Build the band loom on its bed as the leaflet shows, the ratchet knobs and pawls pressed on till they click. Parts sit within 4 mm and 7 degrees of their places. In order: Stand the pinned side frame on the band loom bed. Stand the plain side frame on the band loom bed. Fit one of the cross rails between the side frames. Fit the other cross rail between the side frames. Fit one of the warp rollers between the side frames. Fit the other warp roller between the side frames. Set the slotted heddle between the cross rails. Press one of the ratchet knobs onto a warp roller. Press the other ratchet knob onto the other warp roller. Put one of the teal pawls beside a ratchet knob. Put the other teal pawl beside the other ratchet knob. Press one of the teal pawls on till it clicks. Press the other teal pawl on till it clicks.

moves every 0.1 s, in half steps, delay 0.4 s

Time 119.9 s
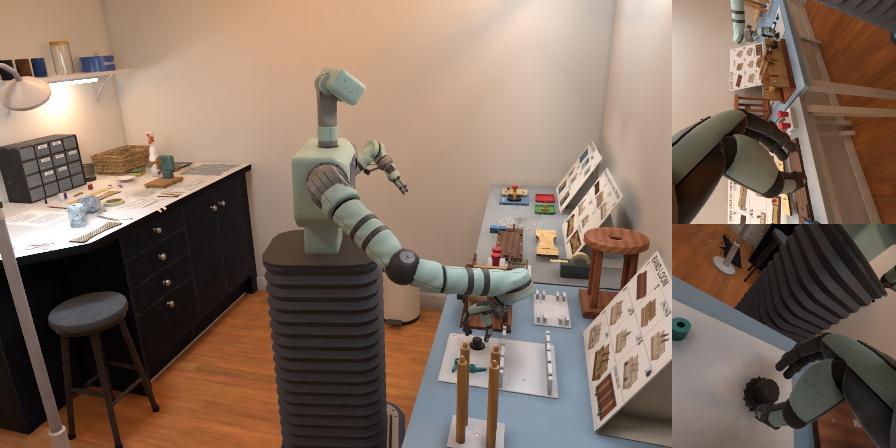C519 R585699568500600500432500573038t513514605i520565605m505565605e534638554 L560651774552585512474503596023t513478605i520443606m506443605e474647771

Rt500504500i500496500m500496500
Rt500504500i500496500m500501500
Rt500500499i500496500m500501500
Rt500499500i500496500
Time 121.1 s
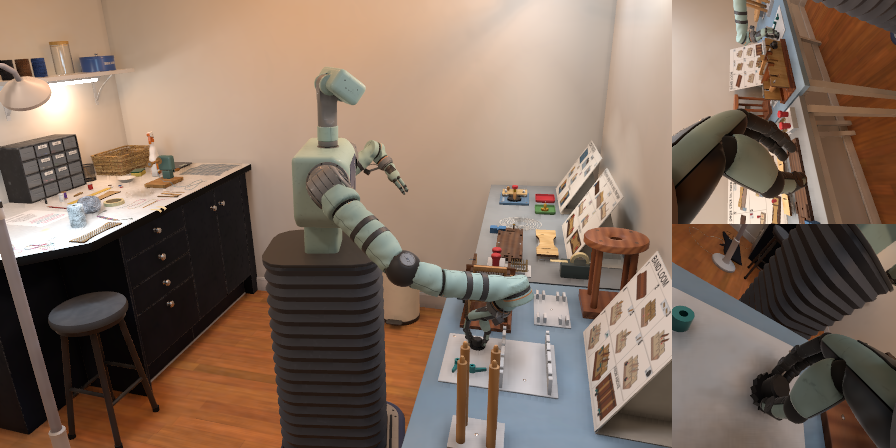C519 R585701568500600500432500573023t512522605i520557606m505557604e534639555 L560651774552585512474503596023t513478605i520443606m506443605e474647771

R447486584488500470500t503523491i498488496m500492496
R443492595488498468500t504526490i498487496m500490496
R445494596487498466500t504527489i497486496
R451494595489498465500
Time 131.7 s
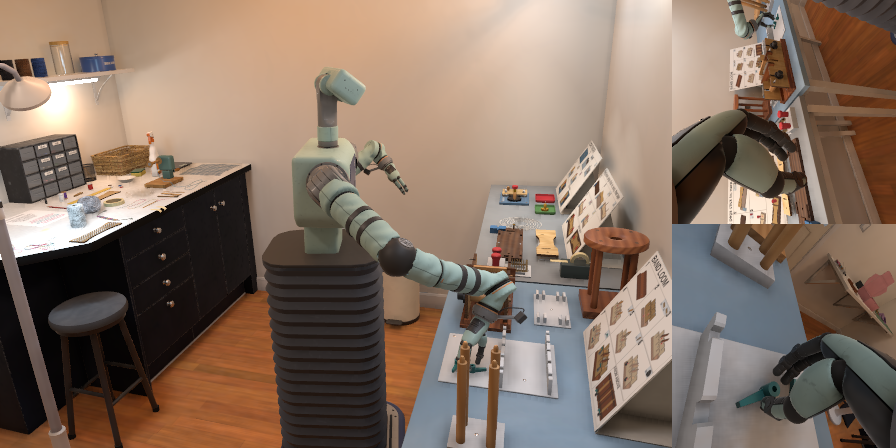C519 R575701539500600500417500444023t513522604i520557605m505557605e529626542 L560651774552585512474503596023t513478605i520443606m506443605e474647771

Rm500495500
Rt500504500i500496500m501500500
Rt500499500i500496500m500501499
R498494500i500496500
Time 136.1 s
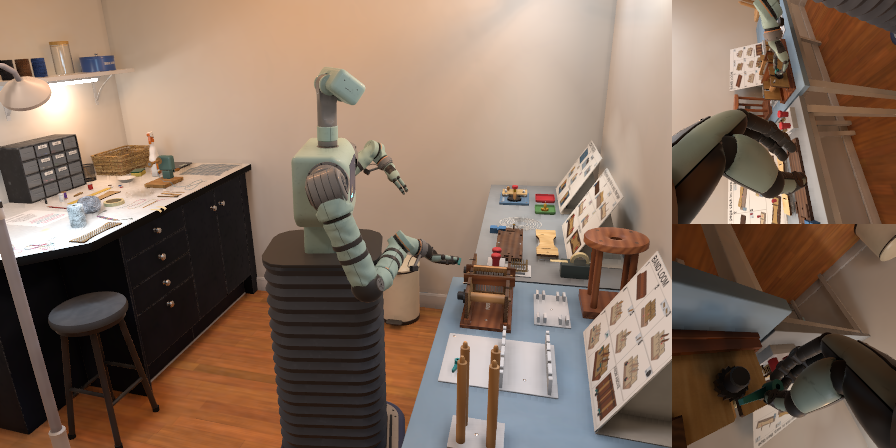C519 R592683666595503470524553581008t513528604i519549605m505548605e513669596 L560651775552585512474503596023t513478605i520443606m506443605e474647771

R500498498
Rt500508498i499498499m499494497
R498498498500498498500t500507498
R499498496495496497500
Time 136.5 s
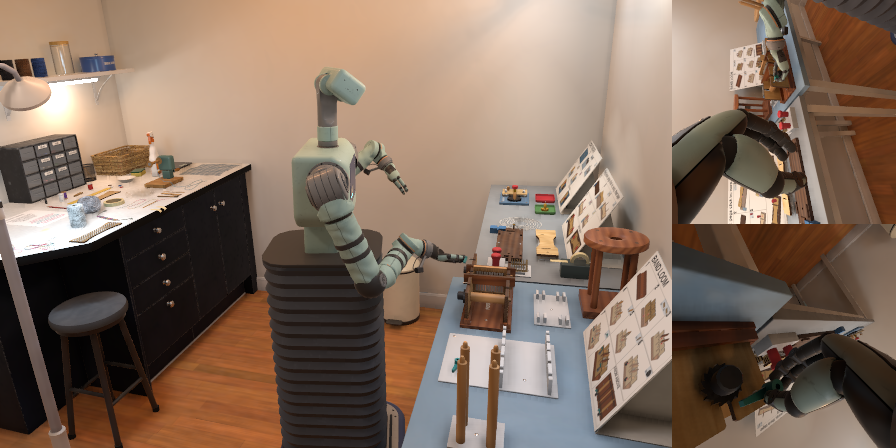C519 R597683667595501467528550582008t513528604i520549605m506549605e515669599 L560651774552585512474503596023t513478605i520443606m506443605e474647771

R503498493491492496500
R505498493493494495500
R507498493495496497500
R509498494
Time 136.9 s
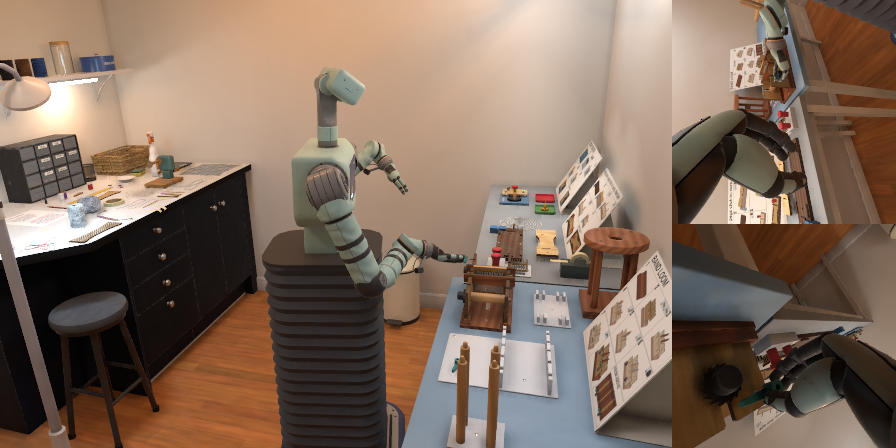C519 R596683667595499468527550582008t512528605i520549605m505548605e515669599 L560651774552585512474503596023t513478605i520443606m506443605e474647771

R509498496
R511498494
R513498493
hold
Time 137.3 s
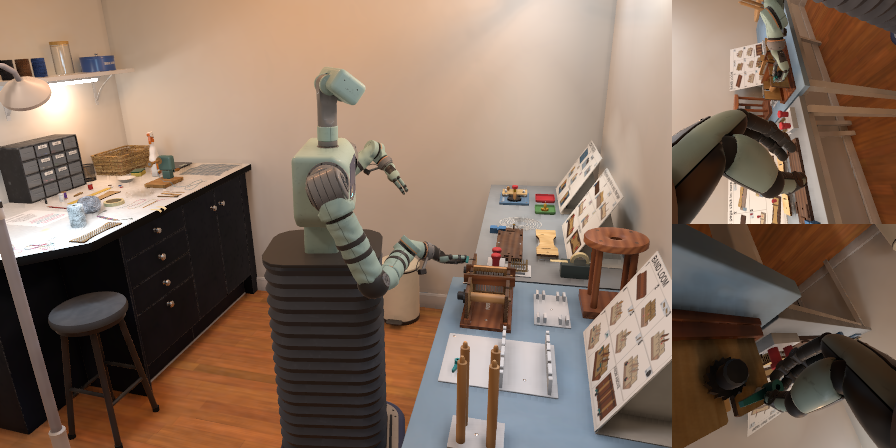C519 R598683666596495473526554580008t512528605i520549605m505548605e518667596 L560651774552585512474503596023t513478605i520443606m506443605e474647771

R502496498
R500496498
hold
Rt500505499i500499500m500496498
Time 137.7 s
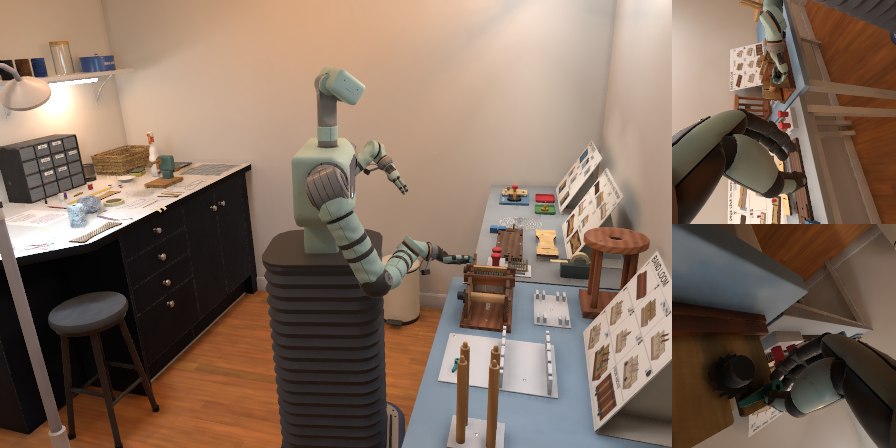C519 R601683665596495473526554580008t512528605i520549605m505548605e519667596 L560651774552585512474503596023t513478605i520443606m506443605e474647771

Rt500502500m500499500
R498498498t500499500i500501500m500501500
Rt500499500i500501500m500501500
Rt500498500i500502500m500502500
Rt500498500i500503500m500502500
Rt500495500i500505500m500506500
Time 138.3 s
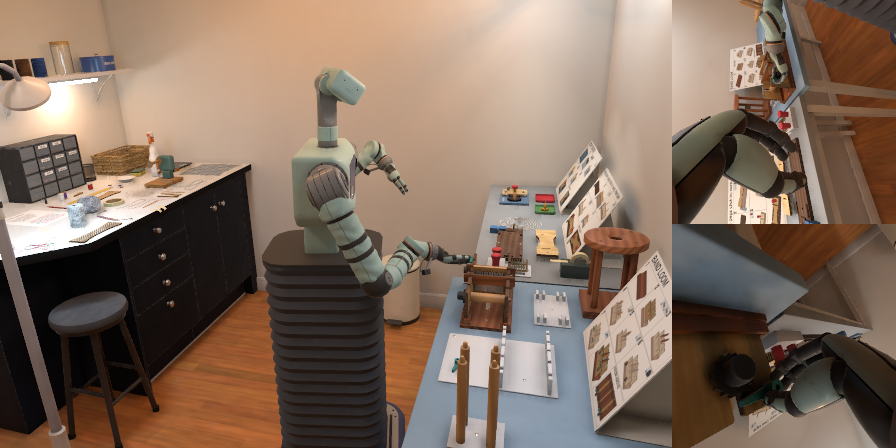C519 R600683665596495472526554580010t512527605i520550605m505549606e519667596 L560651774552585512474503596023t513478605i520443606m506443605e474647771

Rt500496500i500505500
Rt500498500
R494496499m500502500
R475496507
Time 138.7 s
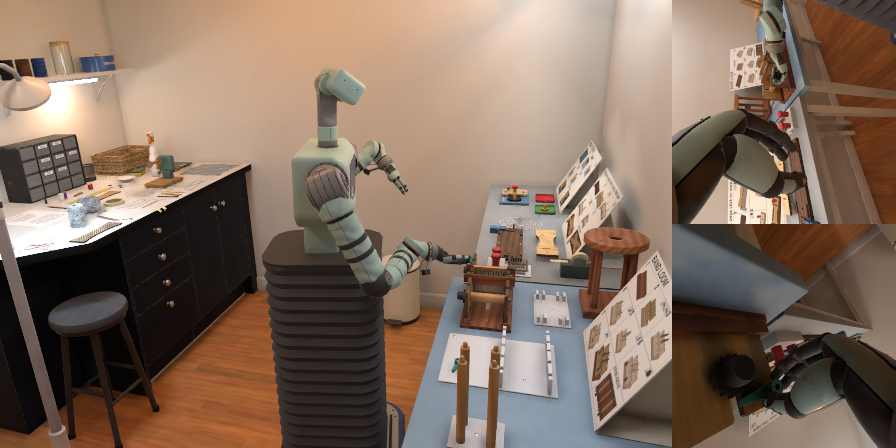C519 R600683665596495473526554580016t512524605i520553605m505552605e519667596 L560651774552585512474503596023t513478605i520443606m506443605e474647771

R456498506500500502500t500499500i500502501m500502500
R453496480505498513500t500496500i500504501m500504500
R460494451507498527500i500504500m500504500
R469494433506498533500
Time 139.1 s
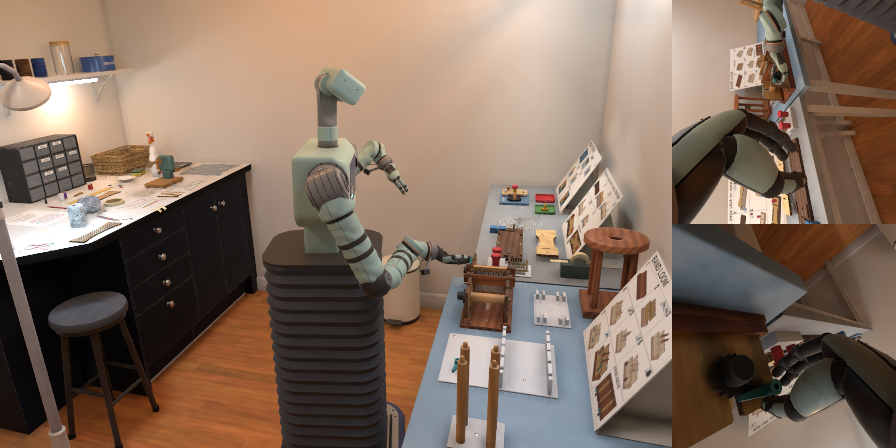C519 R598683666596496473525554580022t512522605i520556605m505556605e518668596 L560651774552585512474503596023t513478605i520443606m506443605e474647771

R474494428507496535500
R478494427509496535500
R477494425509498537500
R477492425507498537500
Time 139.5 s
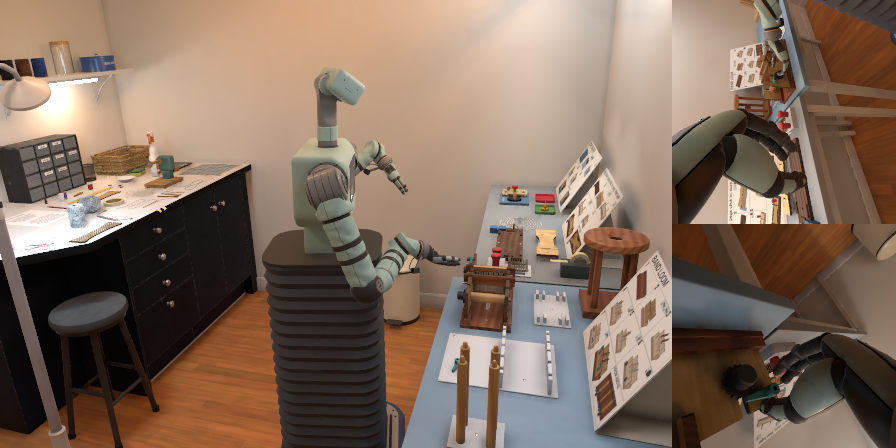C519 R589683658596513474515554583029t512519605i520560605m505560605e511669587 L560651774552584512474503596023t513478605i520443606m506443605e474647771

R478492427507498535500
R479494425509496535500
R479494425509496537500
R479494423507496537500
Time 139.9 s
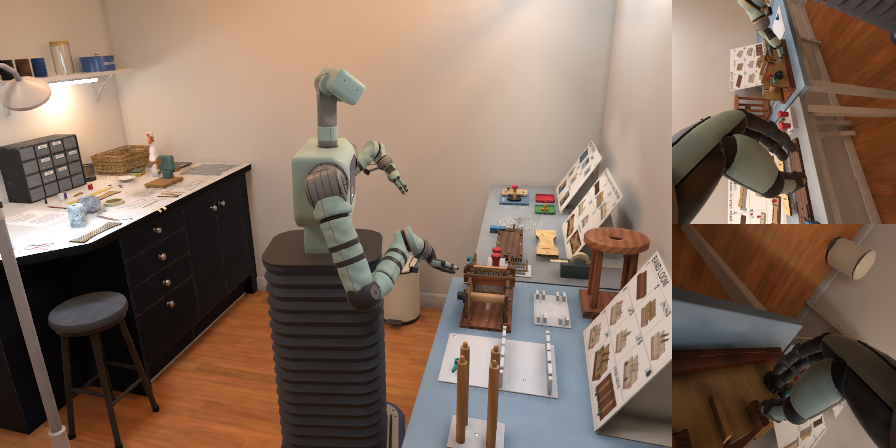C519 R584683642589540479498551586030t512518605i520561605m505561605e509665573 L560651774552585512474503596023t513478605i520443606m506443605e474647771

R481496422507496537500
R482498418505494536500
R481498414505492536500
R482500408503490536500
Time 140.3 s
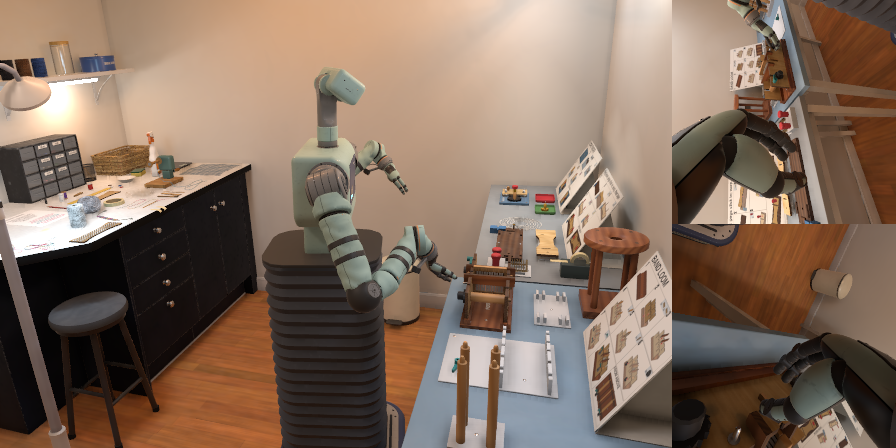C519 R579683626575564485482543588030t512518605i520561605m505561605e509656557 L560651774552585512474503596023t513478605i520443606m506443605e474647771

R485504403503488536500e494434450
R489508398501484535500e495442462
R490510396500482533500e500448469
R492510396498480531500e506456478
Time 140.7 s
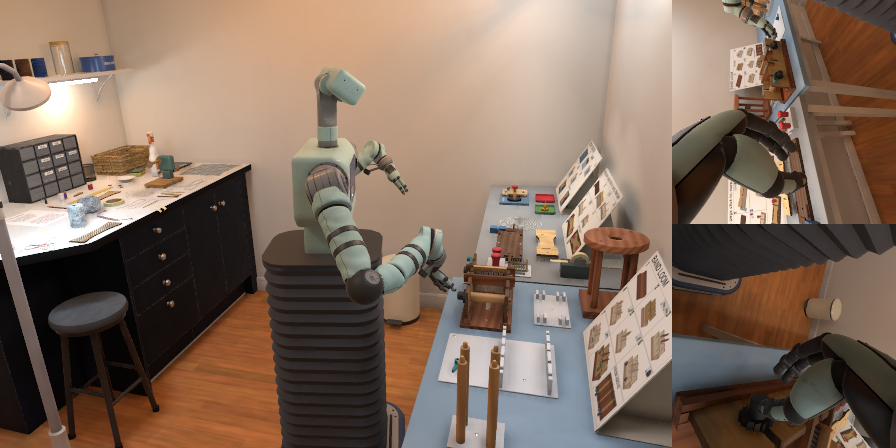C519 R574684608557582491466533588030t512518605i520561605m505561605e509641541 L560651774552585512474503596023t513478605i520443606m506443605e474647771

R494512395497478529500
R494514393497476527500
R492516394497476527500
R492514396495476527500
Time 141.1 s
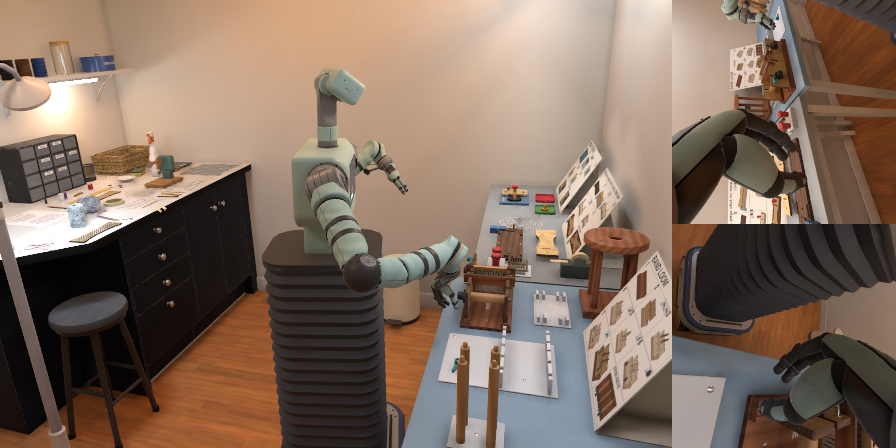C519 R571687586536593497447522582030t512518605i520561605m505561605e508630534 L560651774552585512474503596023t513478605i520443606m506443605e474648771

R493514400495478527500
R494512416496482523500
R495508434495484517500
R497504454496488511500
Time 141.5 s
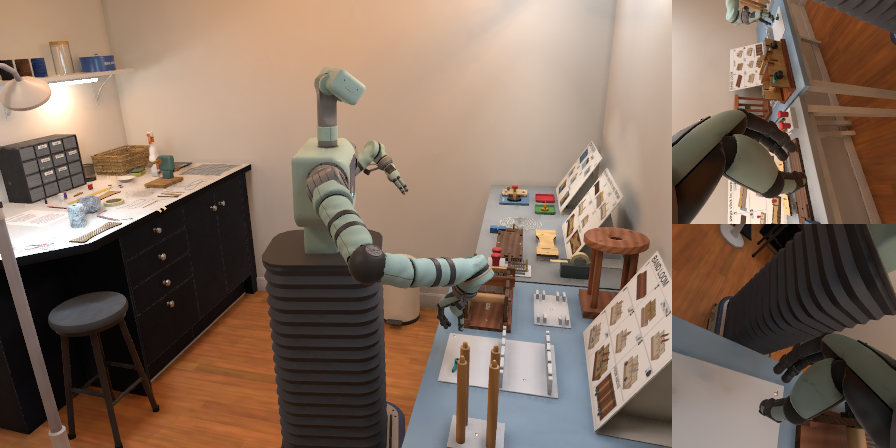C519 R569690566518598501431512572030t512518605i520561605m505561605e511626533 L560651774552585512474503596023t513478605i520443606m506443605e474647771

R497502474497494507500
R498500488
hold
hold
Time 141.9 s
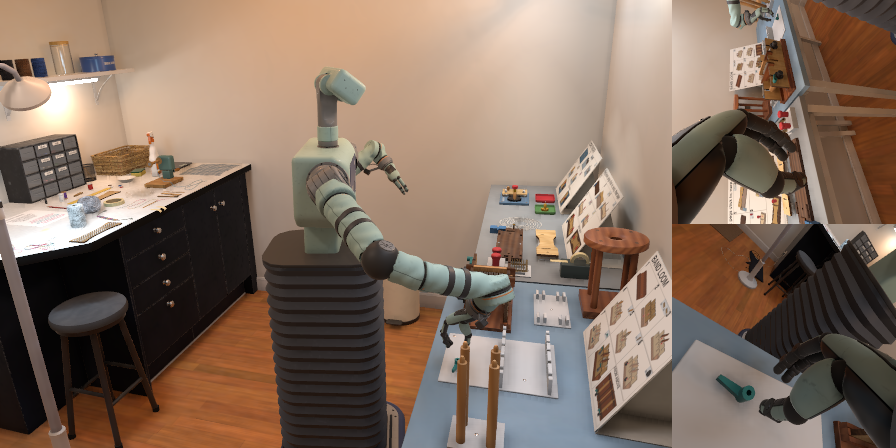C519 R568693549503600501421502562030t512518605i520561605m505561605e519624536 L560651774552585512474503596023t513478605i520443606m506443605e474647771

hold
R498516500
R498534500500500502500t501505500i500497500m500497500
R500538502t501508500i500495500m500495500
R500532500500502500500i500495500m500495500
